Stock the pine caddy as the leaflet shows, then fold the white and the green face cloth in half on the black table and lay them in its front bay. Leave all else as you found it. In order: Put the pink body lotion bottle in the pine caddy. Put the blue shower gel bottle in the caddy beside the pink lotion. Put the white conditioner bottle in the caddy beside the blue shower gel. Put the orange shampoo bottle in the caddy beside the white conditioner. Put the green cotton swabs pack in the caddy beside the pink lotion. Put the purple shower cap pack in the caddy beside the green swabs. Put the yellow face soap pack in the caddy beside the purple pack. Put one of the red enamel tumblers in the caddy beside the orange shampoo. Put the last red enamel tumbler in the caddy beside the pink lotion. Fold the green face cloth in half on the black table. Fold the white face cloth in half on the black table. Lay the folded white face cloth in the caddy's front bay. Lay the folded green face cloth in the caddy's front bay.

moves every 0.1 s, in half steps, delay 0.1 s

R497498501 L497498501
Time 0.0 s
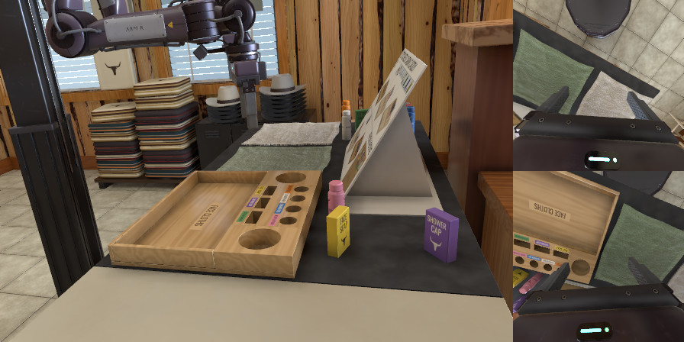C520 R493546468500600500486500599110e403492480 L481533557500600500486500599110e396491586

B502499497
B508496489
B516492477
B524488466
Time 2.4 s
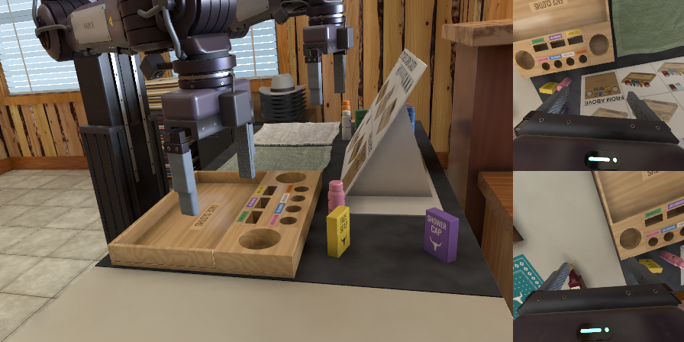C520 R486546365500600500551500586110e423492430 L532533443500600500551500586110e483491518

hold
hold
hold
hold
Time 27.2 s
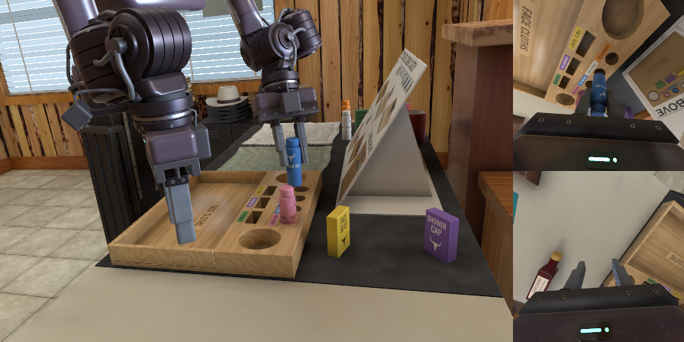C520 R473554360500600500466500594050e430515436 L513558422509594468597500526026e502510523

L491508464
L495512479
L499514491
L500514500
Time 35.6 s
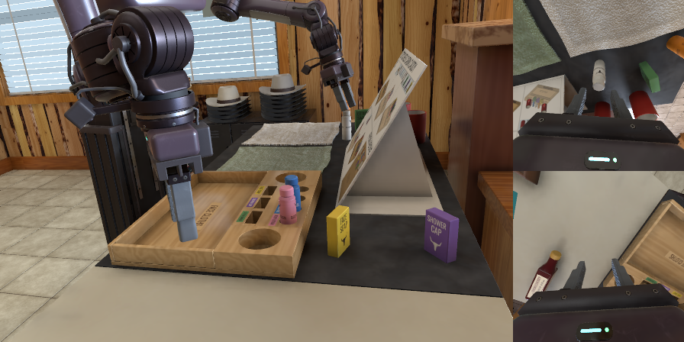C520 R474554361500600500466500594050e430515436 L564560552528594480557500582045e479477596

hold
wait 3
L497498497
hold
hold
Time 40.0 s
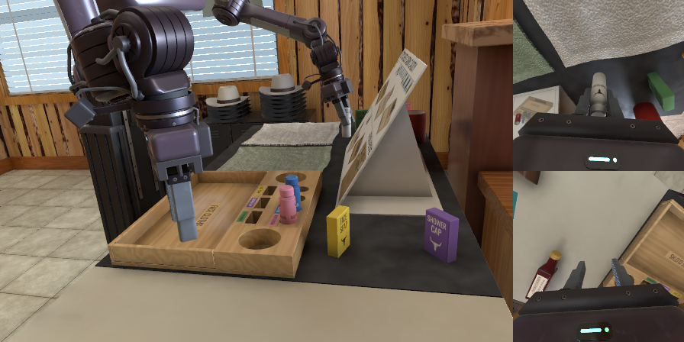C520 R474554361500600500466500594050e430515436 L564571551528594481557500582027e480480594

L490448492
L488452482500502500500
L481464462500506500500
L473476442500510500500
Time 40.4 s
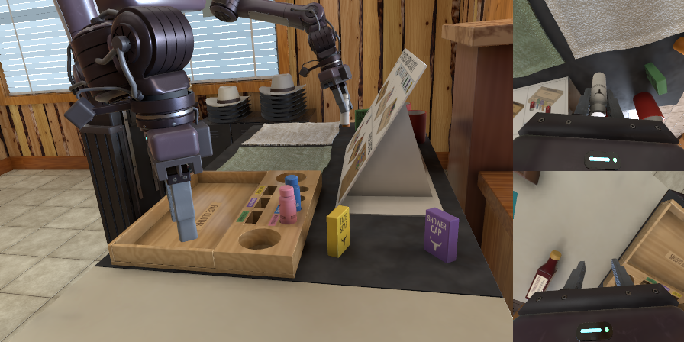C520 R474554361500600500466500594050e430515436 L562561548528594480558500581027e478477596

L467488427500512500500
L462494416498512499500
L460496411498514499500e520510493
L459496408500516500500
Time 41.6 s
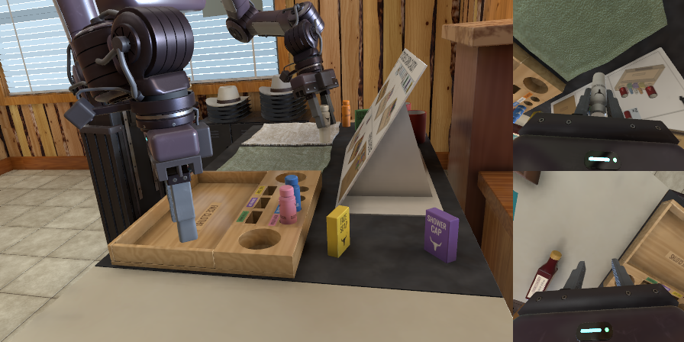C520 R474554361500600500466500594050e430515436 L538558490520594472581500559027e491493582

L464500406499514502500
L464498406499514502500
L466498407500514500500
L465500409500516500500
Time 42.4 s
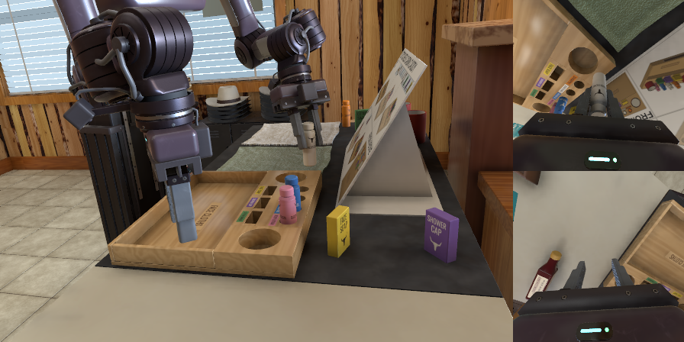C520 R474554361500600500466500594050e430515436 L523558448513594468592500539027e497510548

L467500414500514500500
L471498422498512499500
L476498435498510499500
L481500450499508502500
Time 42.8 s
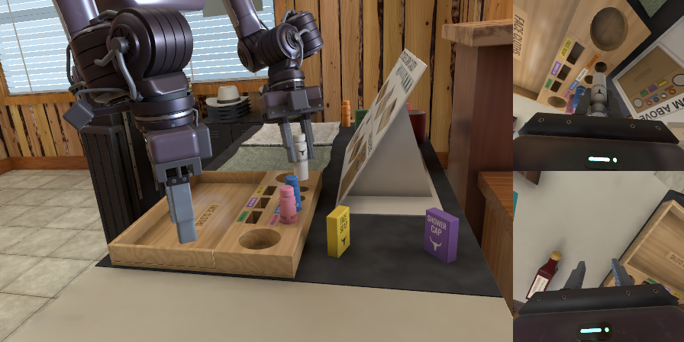C520 R474554361500600500466500594050e430515436 L516558429511594467595500530027e500512531

L485506466499506502500
L492512482498504499500
L498516495
L499516502
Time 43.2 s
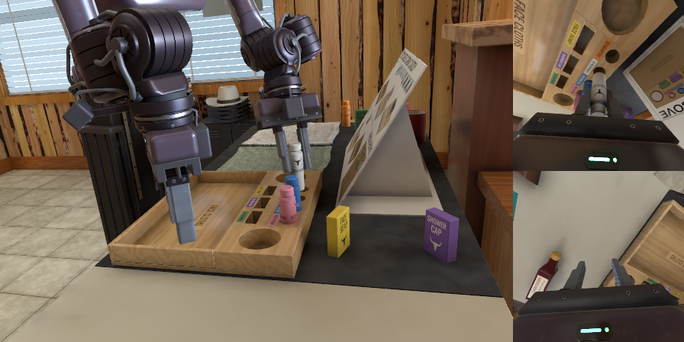C520 R474554361500600500466500594050e430515436 L514561422509594467597500526027e502511524

L499508502
hold
hold
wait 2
L500498504
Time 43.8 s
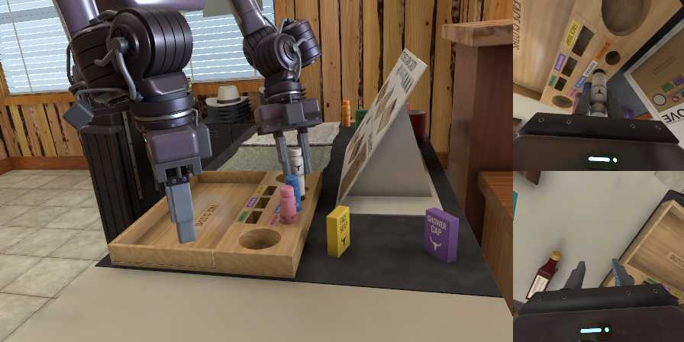C520 R474554361500600500466500594050e430515436 L514563422509594467597500526027e503510525

L500498506
hold
hold
hold
L499504502
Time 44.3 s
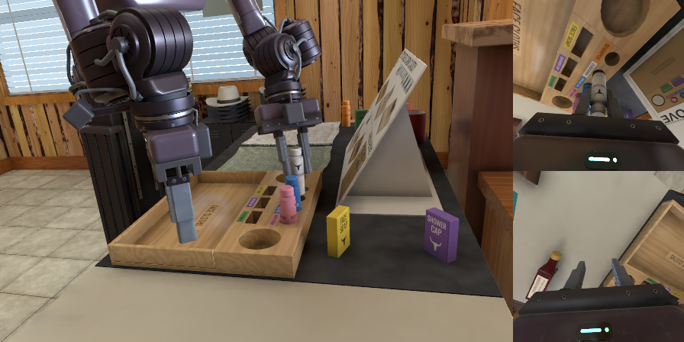C520 R474554361500600500466500594050e430515436 L514562423509594467597500526027e503510526

L497510501
L497510501
L499510502
L499510502
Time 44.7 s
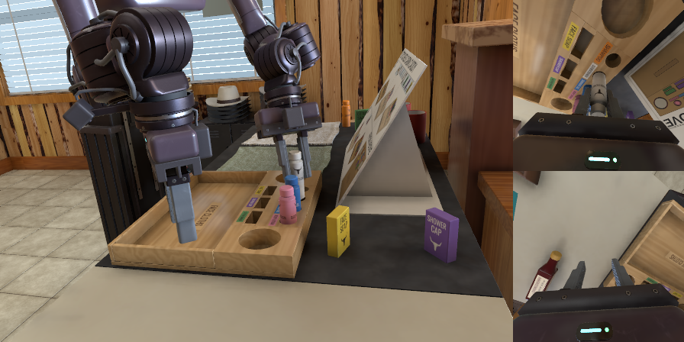C520 R474554361500600500466500594050e430515436 L514565423509594467597500526027e504510526

L499508502
L499504504
hold
hold
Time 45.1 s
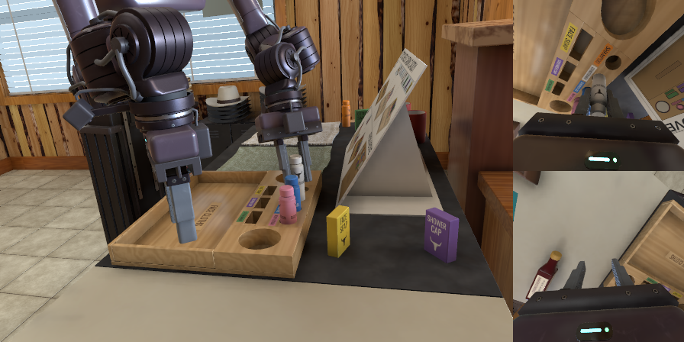C520 R474554361500600500466500594050e430515436 L514566423509594467597500526027e505510527

L499506502
L499514502
L499518504
L499518504
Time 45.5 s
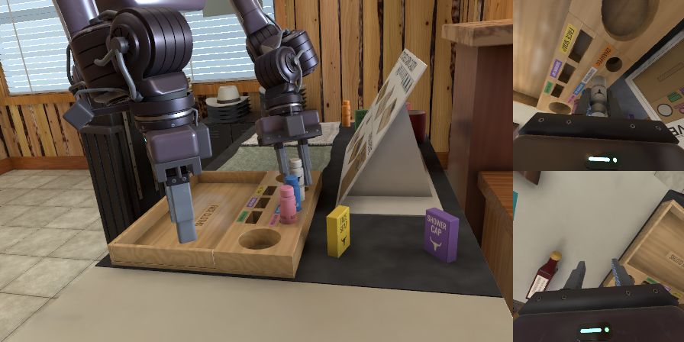C520 R474554361500600500466500594050e430515436 L514569423509594467597500526027e506509527

L499516502
L499512502
hold
L499500502
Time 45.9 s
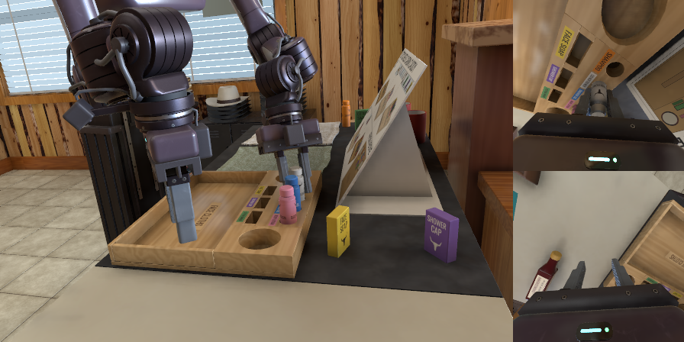C520 R474554361500600500466500594050e430515436 L514572423509594467597500526027e507509527

hold
hold
L499500502500500500516
hold
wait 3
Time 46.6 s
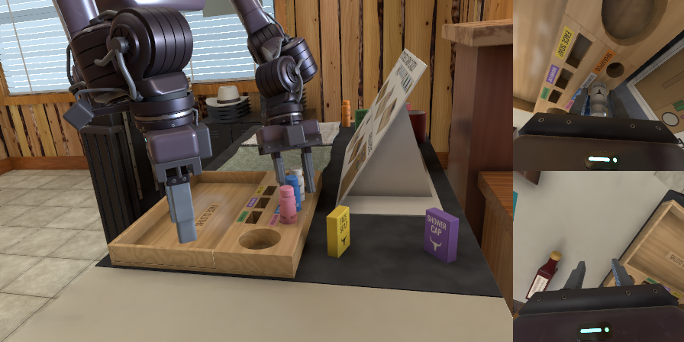C520 R474554361500600500466500594050e430515436 L514572423509594467597500526043e507509527

hold
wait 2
L499488504
L499476504
L499462504
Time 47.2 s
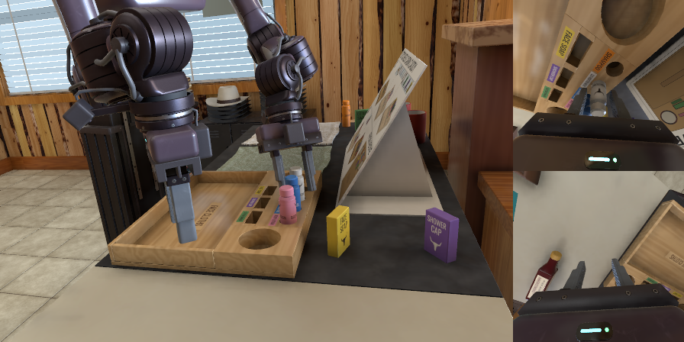C520 R474554361500600500466500594050e430515436 L514570423509594467597500526043e506509527

L498452506
L499450508
L502452516500498500500e476508490
L508462533500492500500e474508505
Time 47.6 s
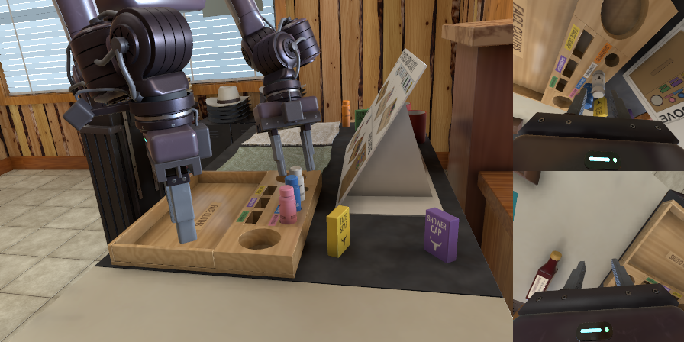C520 R474554361500600500466500594050e430515436 L514560424509594467597500526043e502511526

L514474553500486500500e473508526
L518486574500482500500
L522494586500480500500
L523500593500478500500
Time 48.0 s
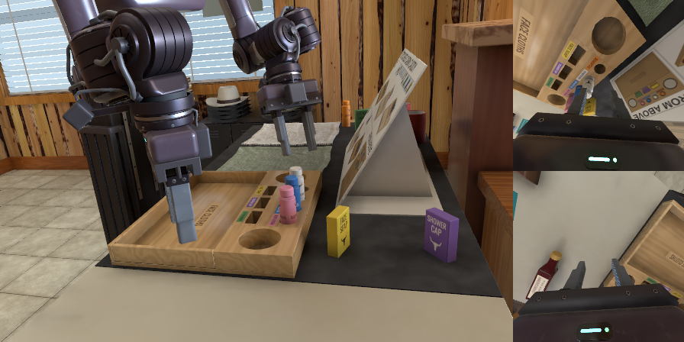C520 R474554361500600500466500594050e430515436 L517555437513594468593500537043e496513533

L525500596500478500500
L526500596502478501500
L525500596502478501503
L525498596500476500500e491472582
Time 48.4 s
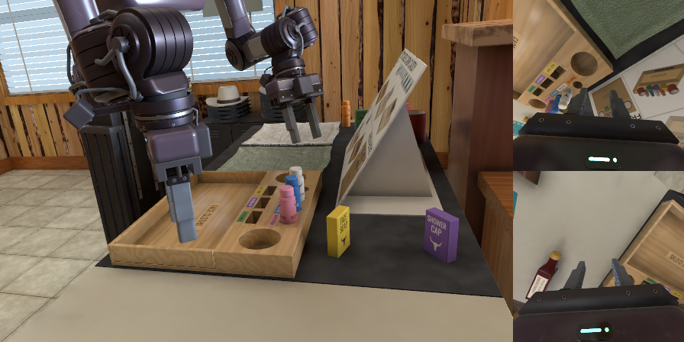C520 R474554361500600500466500594050e430515436 L524555461518594471584500554043e489511554

L525498596501476498500e496464587
L526500596500476500500
L525500596500476500500
L525500596500478500500
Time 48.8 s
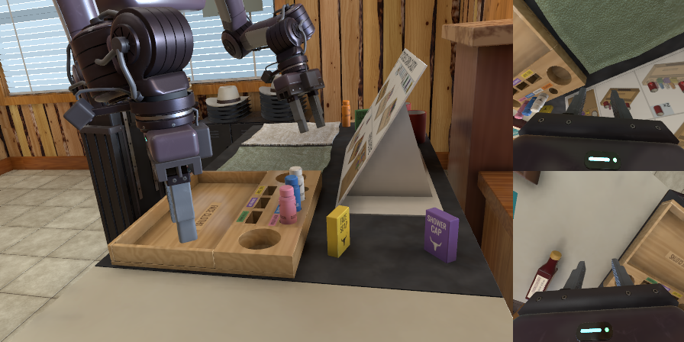C520 R474554361500600500466500594050e430515436 L530555482523594475573500568046e486501573

L527500595500478500500
L529500595501476498500
L529500595501476498500
L530500593500476500500
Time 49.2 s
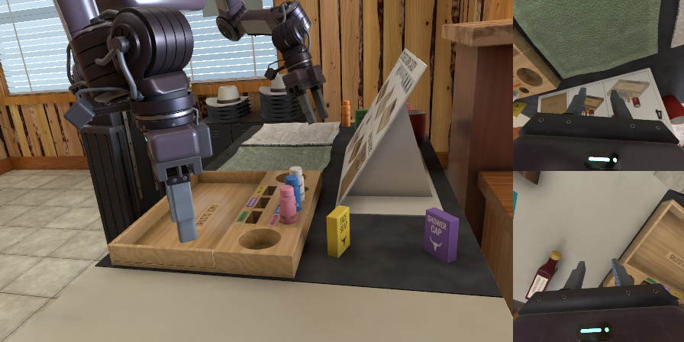C520 R474554361500600500466500594050e430515436 L536555503528594479560500580046e482488588

L532500594500476500500
L532500594502476501500
L532500592502476501500
L532500592501476498500
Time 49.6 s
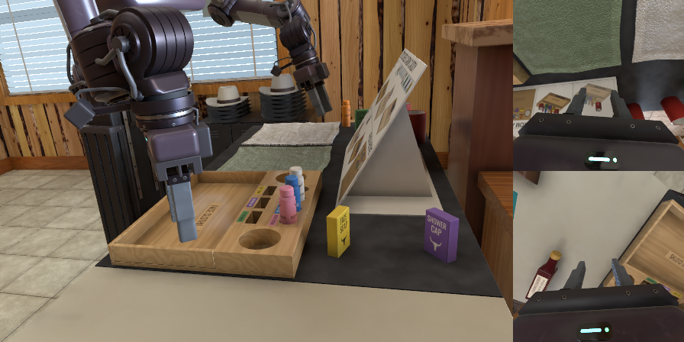C520 R474554361500600500466500594050e430515436 L543555521530594484546501589046e477480594

L532502594501476498500
L534500593500478500500
L535500591500478500500e469512490
L532500592502476501500e471520486
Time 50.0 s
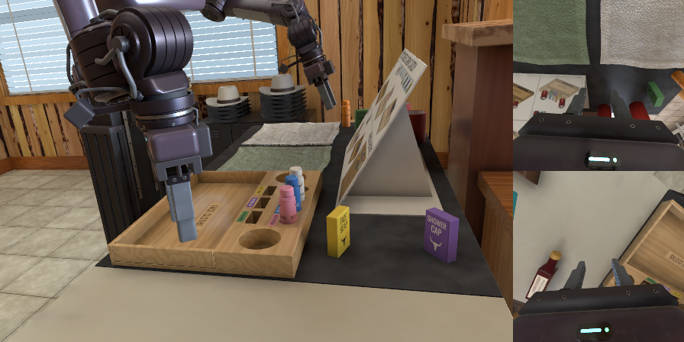C520 R474554361500600500466500594050e430515436 L551556542533594489530501595046e470476596

L531500592502476501500e487508495
L532500592501476498500e493512491
L532500592501476498500e493524484
L531500590500476500500
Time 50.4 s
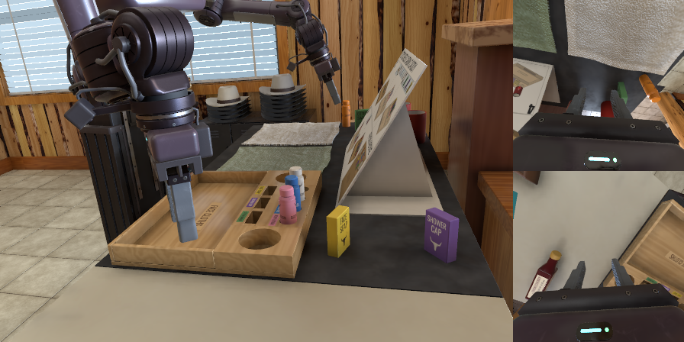C520 R474554361500600500466500594050e430515436 L559556566534594496509501600046e465480593

L530500587500478500500
L527498577503480499500
L524500565503484499500
L521504551500490500500
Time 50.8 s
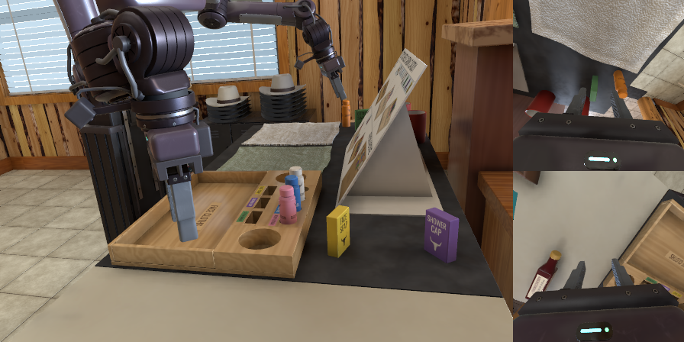C520 R474554361500600500466500594050e430515436 L565557581534594501495500600046e467481593

L519506540500494500500
L519510533
L521512530
L517508522
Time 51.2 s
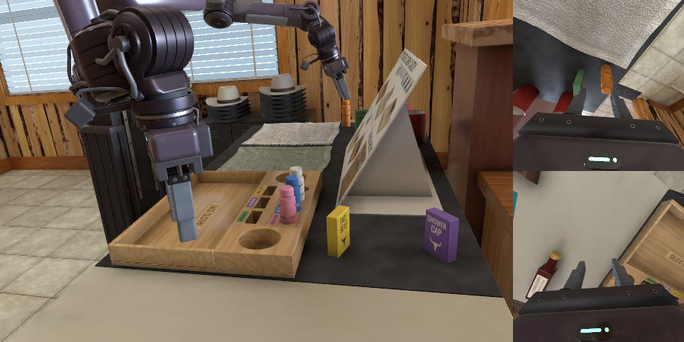C520 R474554361500600500466500594050e430515436 L570559590534594502492501600046e472481593

L509504514
L502500507
hold
hold
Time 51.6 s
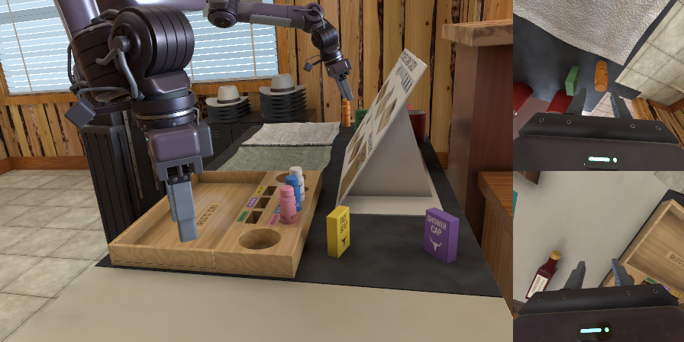C520 R474554361500600500466500594050e430515436 L572560593534594502492500600046e475481593

L498498499
L498500499
L499506502
L499512504
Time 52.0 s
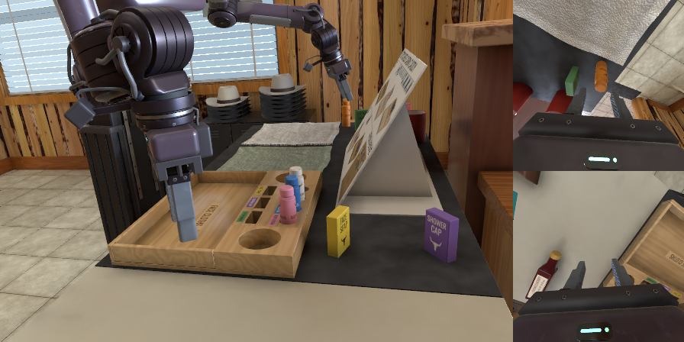C520 R474554361500600500466500594050e430515436 L572561594534594503492500600046e475481593

L499518504
L498522506
L497528503
L496532500
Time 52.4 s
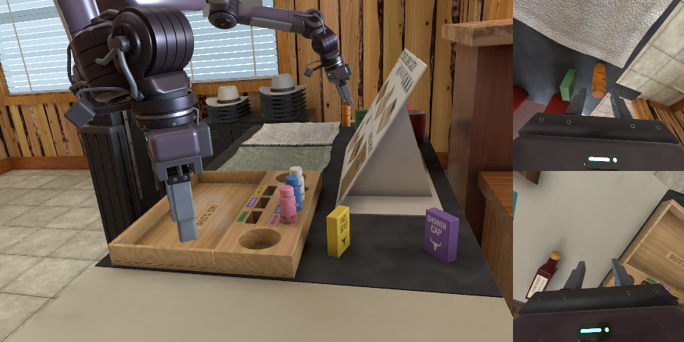C520 R474554361500600500466500594050e430515436 L573565594534594502492500600046e476482593

L498532499
L498530499
L498524499
L498514499
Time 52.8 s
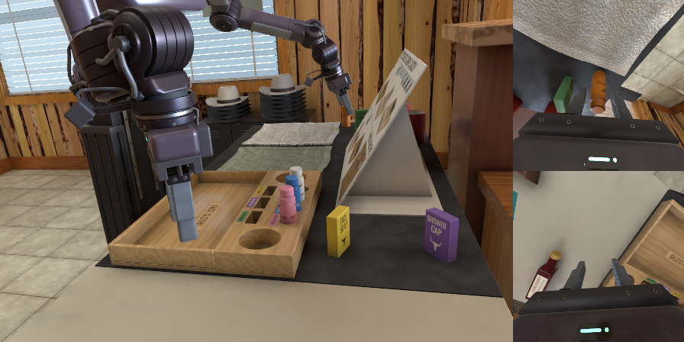C520 R474554361500600500466500594050e430515436 L573573594534594503492500600046e477484591

hold
hold
L498498499
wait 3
L497496497
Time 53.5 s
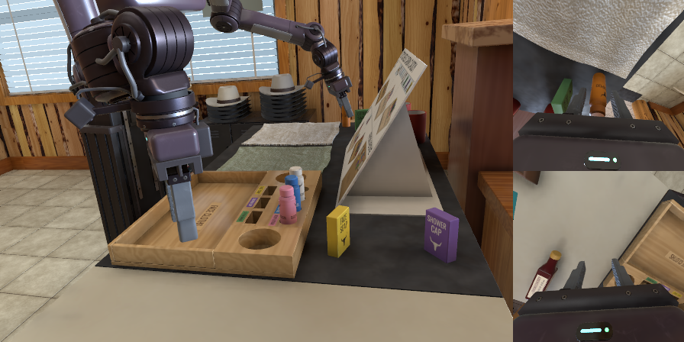C520 R474554361500600500466500594050e430515436 L573574594534594503492500600046e477485591

hold
hold
hold
L498498499500500500497
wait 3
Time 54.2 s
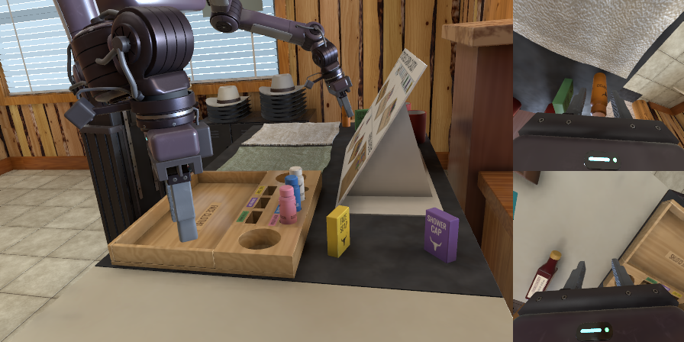C520 R474554361500600500466500594050e430515436 L573574594534594503492500600046e477485591

L498498499500500500497
hold
L498498499501500498497
hold
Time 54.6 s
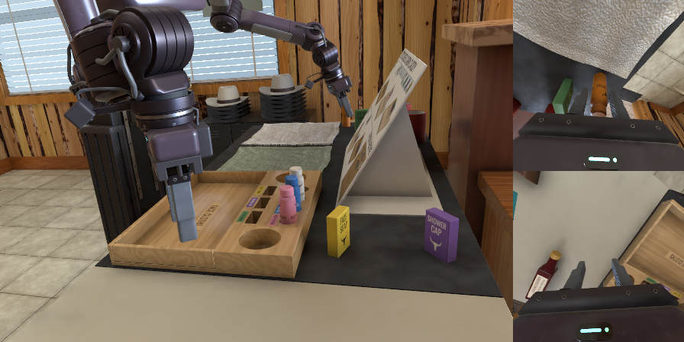C520 R474554361500600500466500594050e430515436 L573574594534594503492500600040e477485591

L496498499500500500497
hold
L497498501500500500497
hold
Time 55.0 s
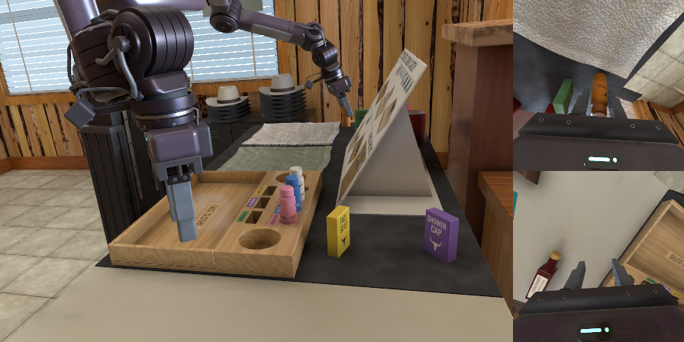C520 R474554361500600500466500594050e430515436 L573574594534594503492500600031e477485591

L498498499500500500497
hold
L498498499500500500497
hold
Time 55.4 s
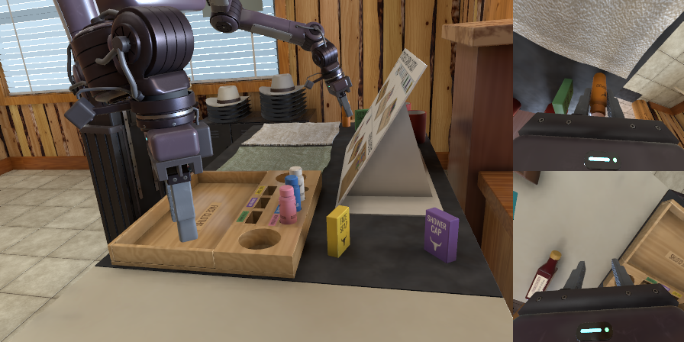C520 R474554361500600500466500594050e430515436 L573574594534594503492500600027e477485591

hold
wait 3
L496486499
L493474497e493488508
L490460498e489484511
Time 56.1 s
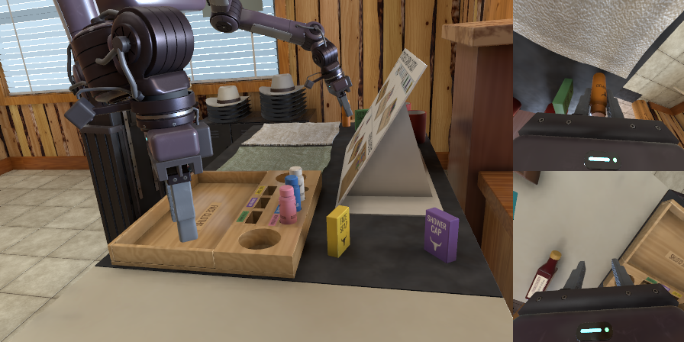C520 R474554361500600500466500594050e430515436 L573573594534594503492500600027e477484591

L489452496e486484509
L484450485500504500500
L477456472500508500500
L470470451500516500500
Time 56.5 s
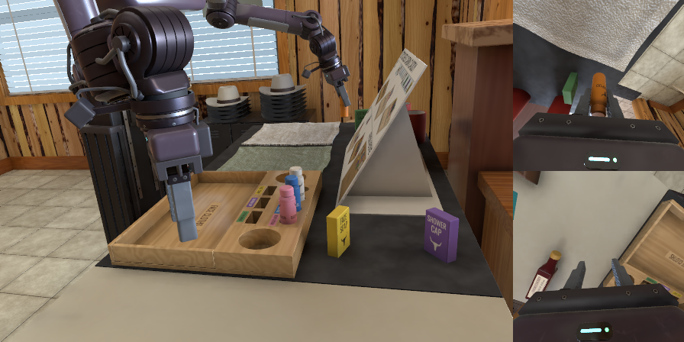C520 R474554361500600500466500594050e430515436 L570563592534594502494500600027e472480593

L463484431500522500500
L455492418500528500500
L452494410500530500500
L453494406500532500500
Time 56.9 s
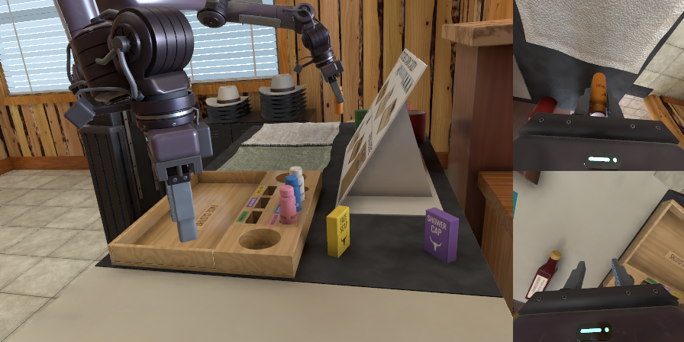C520 R474554361500600500466500594050e430515436 L561560576534594496512500599027e464480593

L455494407498532499500e474516485
L458494406498530499500e478522480
L461496403500528500500
L465496402500528500500
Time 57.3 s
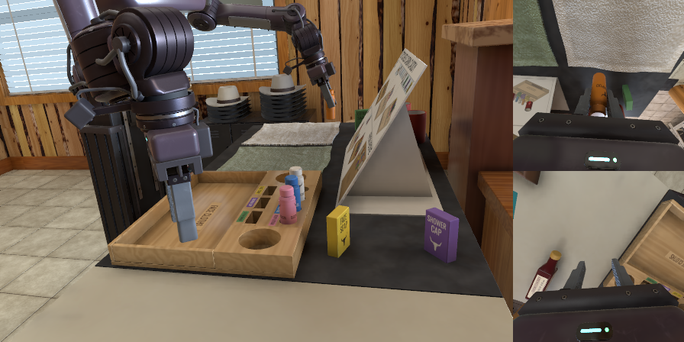C520 R474554361500600500466500594050e430515436 L552559555532594488535500594027e460482590

L468496401500526500500
L470496402500526500500
L472496401498526499500
L472496401498526499500
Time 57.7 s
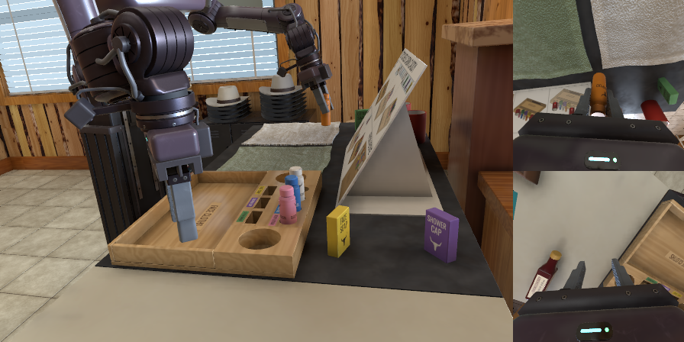C520 R474554361500600500466500594050e430515436 L546558536529594483551500586027e462484589

L472496401500526500500
L472496401500524500500
L472496401500524500500
L470498402499524502500
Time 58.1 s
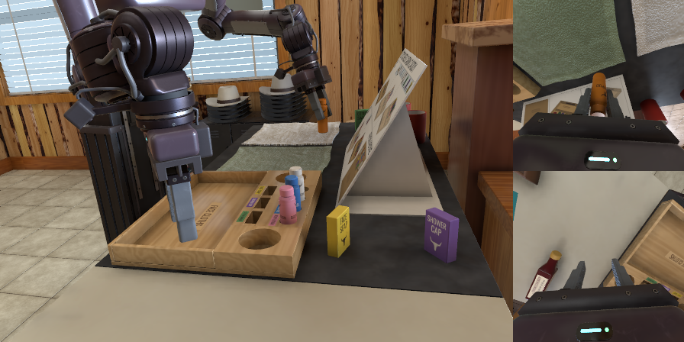C520 R474554361500600500466500594050e430515436 L540558511525594477568499573027e473492584

L470498402497524501500
L470498402498524499500
L470498402500522500500
L470498402500522500500
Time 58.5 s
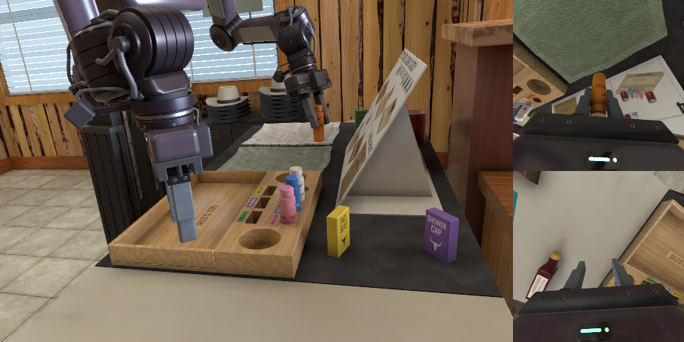C520 R474554361500600500466500594050e430515436 L533558489520594472581500559027e481502573

L470498402500520500500
L469500404500520500500
L469500404498520499500
L469500404498518499500
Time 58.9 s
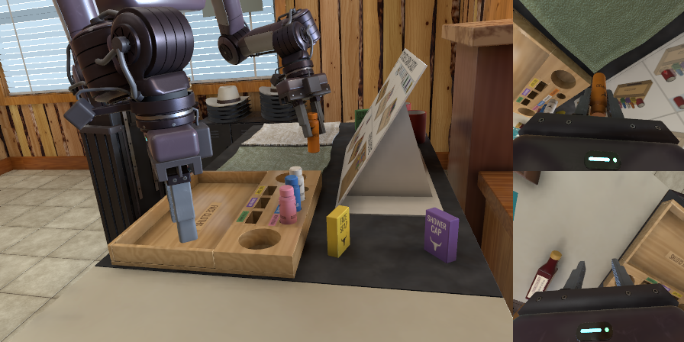C520 R474554361500600500466500594050e430515436 L527558467516594470589500546027e487510557

L468500406499518502500
L469500408499516502500
L473500416500516500500
L476500430498514499500
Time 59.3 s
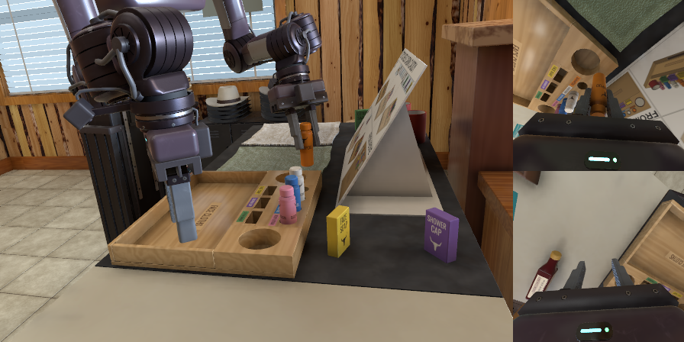C520 R474554361500600500466500594050e430515436 L521558448512594468594500535027e490513543

L482500443498510499500
L487506463500508500500
L491512479
L495516491
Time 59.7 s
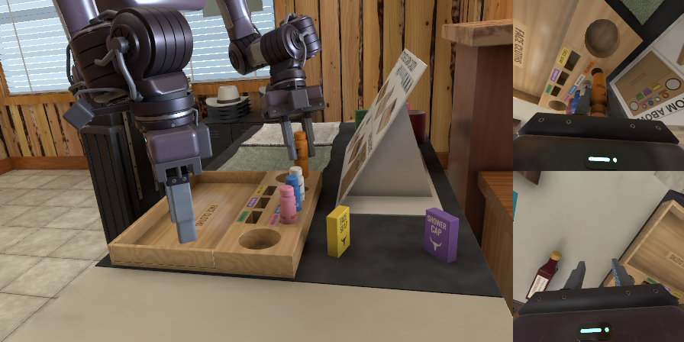C520 R474554361500600500466500594050e430515436 L517560434509594468597500526027e495513533

L499516502
L500510504
L499502502
L499498502498500499500
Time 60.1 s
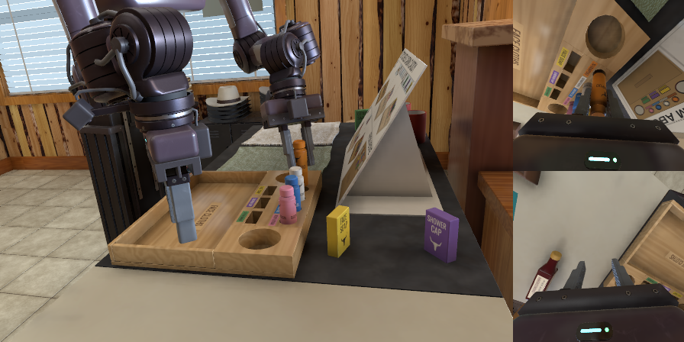C520 R474554361500600500466500594050e430515436 L517563434509594467597500526027e496513535

hold
hold
hold
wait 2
L500500504
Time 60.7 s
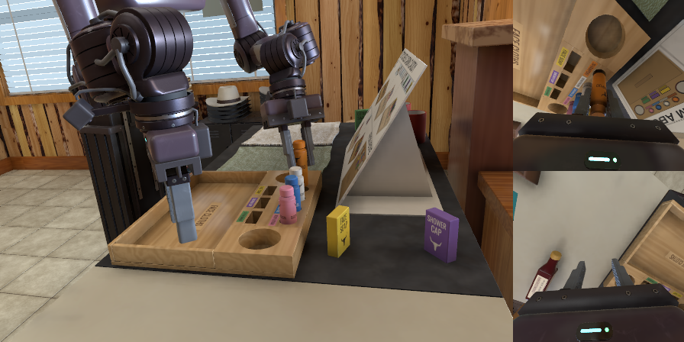C520 R474554361500600500466500594050e430515436 L517563434509594467597500526027e497512535

hold
hold
hold
L497504501
L497510503
